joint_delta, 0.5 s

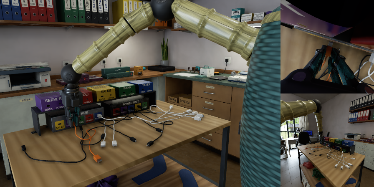R joints 121 3 26 75 -41 -47 59, 924 -51 52, 16 -6 -98, -35 -94 0, 17. Torso joints 609. Base. Camera 132 565 398, 54 -81 -23, -84 -55 -2

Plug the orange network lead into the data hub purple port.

R486506509473506480481483 B500500500
